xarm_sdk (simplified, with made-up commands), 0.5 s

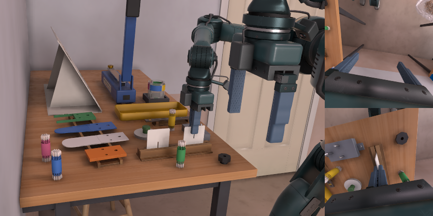R 438 -140 73, 0 -1 -100, -9 100 -1, 1. L 519 279 266, 0 0 -100, 0 100 0, 110. Base. Camera 794 708 438, -28 -91 -32, -96 27 6
right.set_servo_cartesian([437.6, -139.6, 72.6, -179.4, -0.2, -174.7])
right.set_gripper_position(8)
left.set_servo_cartesian([519.0, 279.1, 266.4, -180.0, 0.0, -180.0])
left.set_gripper_position(850)
base.move(0.0, 0.0, 0.0)

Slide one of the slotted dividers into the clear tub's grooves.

right.set_servo_cartesian([437.4, -142.9, 102.6, -179.4, -0.2, -176.2])
right.set_gripper_position(3)
base.move(0.1, 0.0, 0.0)
